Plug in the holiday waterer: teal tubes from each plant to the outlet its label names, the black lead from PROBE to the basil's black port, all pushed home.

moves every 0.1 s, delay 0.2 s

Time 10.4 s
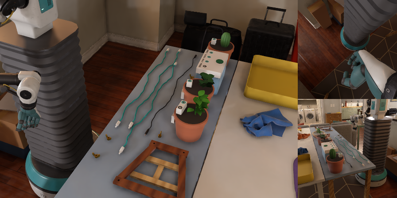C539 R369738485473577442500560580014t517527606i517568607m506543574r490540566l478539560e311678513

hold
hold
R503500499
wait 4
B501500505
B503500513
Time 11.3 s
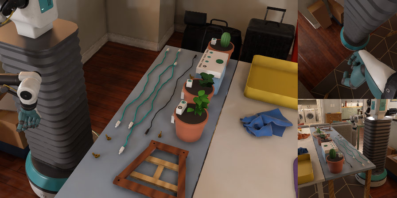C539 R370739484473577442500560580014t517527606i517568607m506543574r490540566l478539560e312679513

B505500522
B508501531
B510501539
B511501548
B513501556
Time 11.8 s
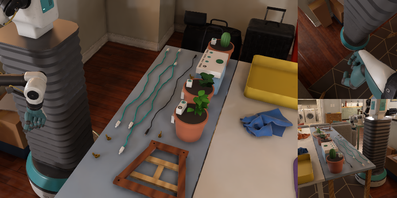C539 R381739484477577440494560580014t517527606i517568607m506543574r490540566l478539560e323679507

B515502563
B516502566
B517502573
B518502577
B521502583
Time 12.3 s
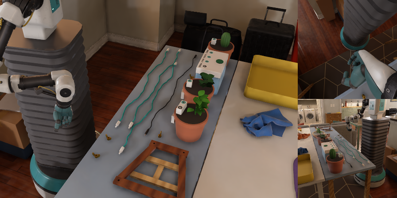C539 R410738486489577437478560577014t517527606i517568607m506543574r490540566l478539560e347679498

B521502581
B520502582
R504505494 B519501582
B517502580
B517503577
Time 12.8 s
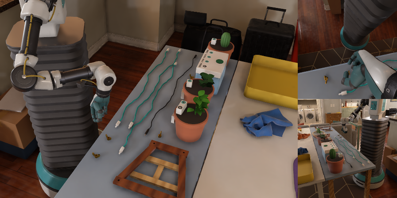C539 R458738502510577437454560566014t517527606i517568607m506543574r490540566l478539560e400679492

B516504573
B516503570
B515503564
B514502558
B512501552
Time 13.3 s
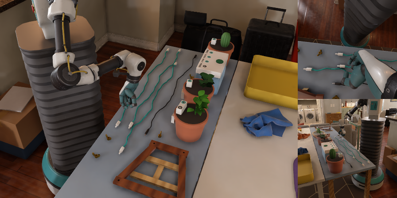C539 R489737528528577442438560550014t517527606i517568607m506543574r490540566l478539560e436678502

B510500545
B508500535
B506501526
B504501518
B502500509
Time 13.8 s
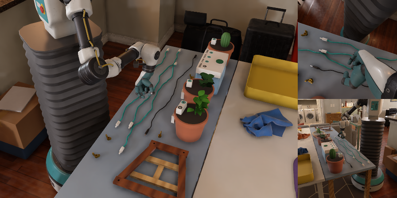C539 R505738547537577448430560539014t517527606i517568607m506543574r490540566l478539560e455678511

hold
hold
hold
hold
hold
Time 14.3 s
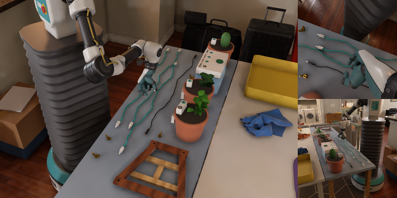C539 R507738549539577449429560537014t517527606i517568607m506543574r490540566l478539560e457678512

R499503502499499504500
R495505502499498508500
R493507497498495512500
R493508490498493514500
R494509482498491515500
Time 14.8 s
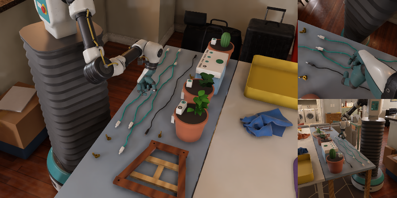C539 R505738550534579449424555535014t517527606i517568607m506543574r490540566l478539560e457681515

R496508478499491514500
R498508474499491514500
R500506471499491515500
R503505469500491515500
R506504467501492515500
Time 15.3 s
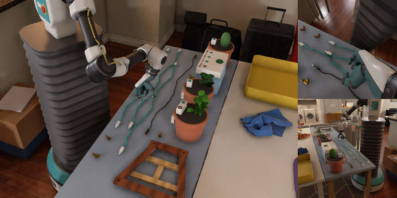C539 R501741539521585451408534520014t517527606i517568607m506543574r490540566l478539560e461675511

R510504463502492515500
R514503462502493514500
R516506469502494511500
R517509480502495508500
R514511493502497505500
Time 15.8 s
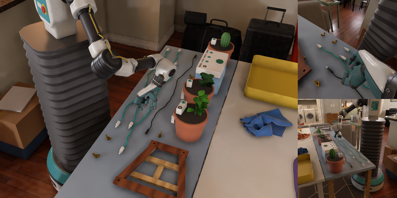C539 R503742521504589456401509507014t517527606i517568607m506543574r490540566l478539560e468669509

R511511501501498504500
R507509504
hold
hold
hold
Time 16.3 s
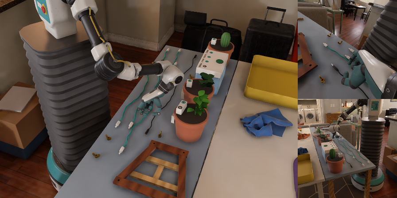C539 R506745519499591458400500503014t517527606i517568607m506543574r490540566l478539560e468676515

hold
R505505499
R506506499
R506507499
R506506499
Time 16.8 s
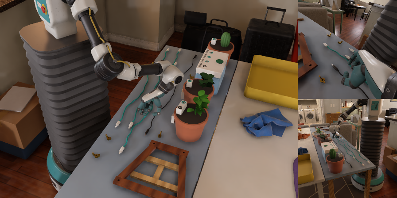C539 R506745519499591458400500503014t517527606i517568607m506543574r490540566l478539560e468677515

hold
hold
R501508490500501500500
R497512479500503500500
R494517470499504500500
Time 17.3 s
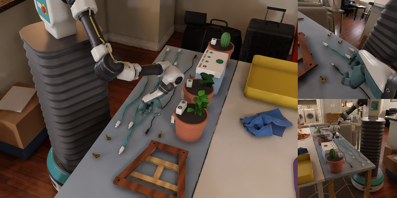C539 R506746518499591458400500503014t517527606i517568607m506543574r490540566l478539560e468677516

R494521468499504499500
R497526477
R501527489
R504523497500500500500
R505516499
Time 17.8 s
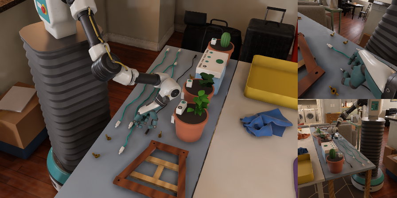C539 R501755506497591458400500509014t517527606i517568607m506543574r490540566l478539560e465677514

R505511499
hold
hold
hold
R505505498
R505507499
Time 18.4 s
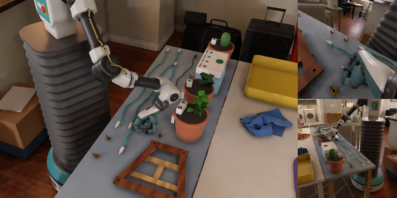C539 R501759506496591458400500509014t517527606i517568607m506543574r490540566l478539560e464681518

R505510499
R504511499
R504510499
R504504499
Rt499499501
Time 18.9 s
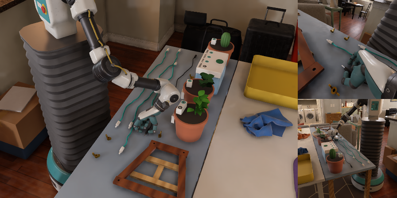C539 R501760506497590457400500509014t518527605i518568607m506543574r490540566l478539560e465682519

hold
hold
hold
hold
Rt500504500i500495500
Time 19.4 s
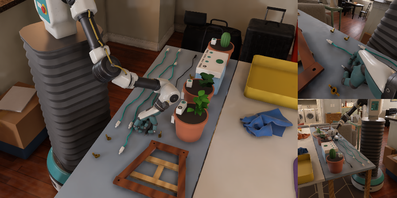C539 R501760506497591458400500509014t517526606i517568608m506543574r490540566l478539560e464682519

hold
Rt500504500i500495500
Ri501495500
Rt500502500i501495500
Rt500502500i501495500
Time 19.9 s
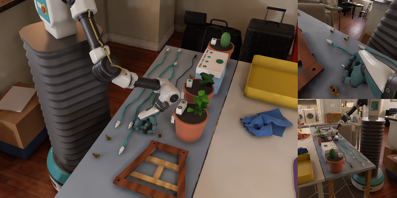C539 R501760506496591458400500509007t518530606i518562608m506543574r490540566l478539560e464682519

Rt500503500i500495500
Rt500503500i500495500
Rt500500499i500499499
Rt501512493i502488492m500500498r500500498l500500498
Rt503523486i505480484m500500497r500500497l501500497
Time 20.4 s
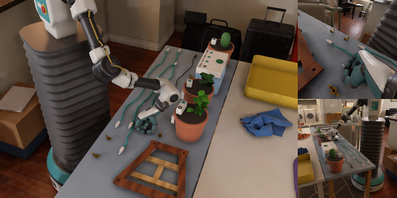C539 R501760506496591458400500509002t518533606i518557608m506543574r490540566l478539560e464682519

Rt503523487i502480485m500500497r500500497
Rt505519489i499483489m500500497r500500497l501501497
Rt505514493i501487493m500500497r500500497
Rt505512494i502489494m500500497r500500497l500500498
Rm500500497r500500497l500500498
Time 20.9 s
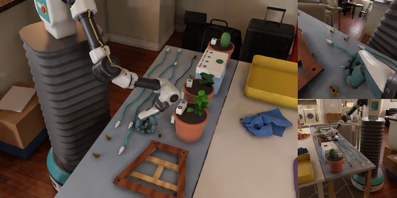C539 R501760506496591458400500509000t516536605i519555607m506544570r490540561l479540556e464682519

Rm500500497l500500498
Rm500500497r500501497l500501498
hold
R505500498m500501497l500501498
R506495497r499501499
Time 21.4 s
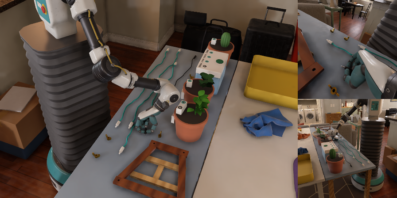C539 R501760506496591458400500509000t517536606i519555607m506544565r490541557l479541553e464682519

R507484498497501497500
R508472500493503494500
R507471505489504492500i503487492r500502499
R506478509486505491500t503516491i504485490
R506486510486505489500t503518489i504483488
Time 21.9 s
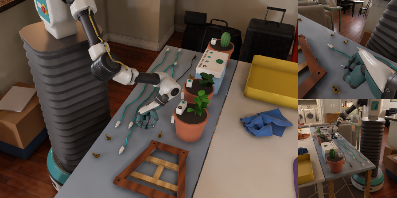C539 R502748506502586450401508511000t518536606i519555608m506545563r490542556l478541551e466671509

R506488510486506487500t502513492i503487491m500501499l500501499
R506491510487506486500t502512493i503488492
R506493510488506486500
R506495510489506485500
R505495509490506484500
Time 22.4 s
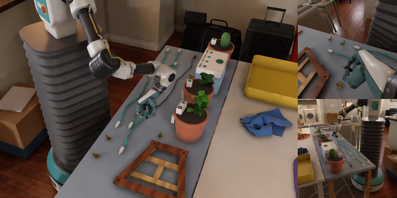C539 R503740511513570430407533517000t518536606i519555608m506545562r490543556l478542550e464668507

R505496509491506483500
R506496508492506483500
R506498507493506483500
R506499506493506482500
R507500505494505482500
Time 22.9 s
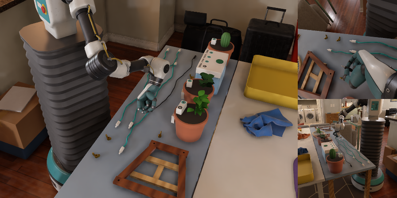C539 R505735514523553419423562519000t518536606i519555608m506546562r490543556l478542550e461669506

R508500503495505482500
R508501501496504481500
R509502499496503481500
R509503498496501483500
R508504497496500485500
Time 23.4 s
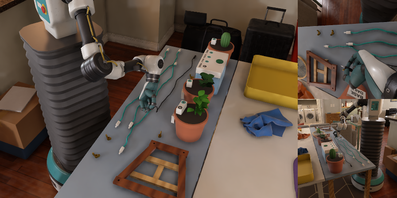C539 R508733515531537412450585518000t518536606i519555608m506546562r490543556l478542550e456672506

R507504496497499488500
R506504496497499492500
R505504498498499495500
hold
hold
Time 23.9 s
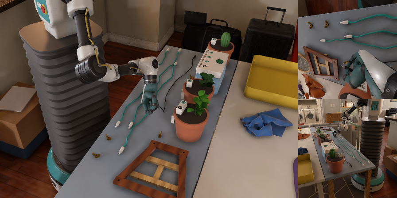C539 R510733513537526411467594513000t518536606i519555608m506546562r490543556l478542550e450675507

hold
hold
hold
R502504500
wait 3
R502503501
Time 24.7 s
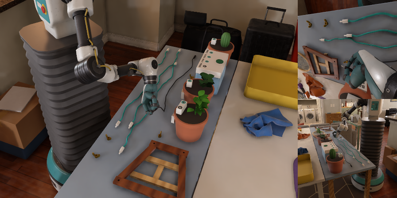C539 R511733513538525411468594513000t518536606i519555608m506546562r490543556l478542550e450676507

R503503502 B499500500
R503503502 B498499500
R503503503 B497498500
R503503503 B497498500
R504503504 B496498500
R505502506 B495497500
